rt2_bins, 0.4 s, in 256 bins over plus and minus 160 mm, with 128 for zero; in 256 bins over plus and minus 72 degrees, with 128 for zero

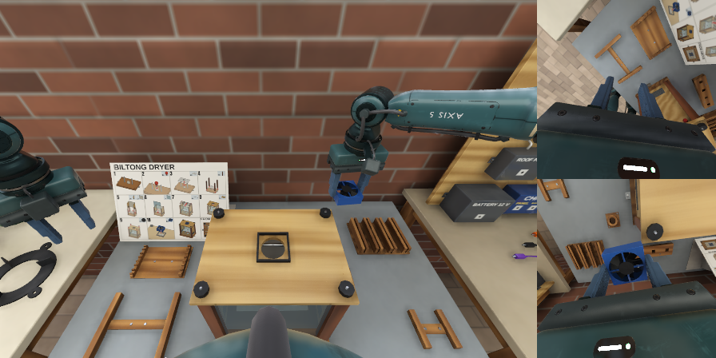R 500 -192 352, 0 0 -100, -10 99 0, 59. L 375 390 360, -1 0 -100, 65 -76 0, 44. Base. Head 0 40. Camera 114 0 710, 77 0 -64, 0 -100 0

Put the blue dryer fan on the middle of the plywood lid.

0 81 194 133 128 128 123 137 128 128 128 128 128 128 152 128 128 128 128 128
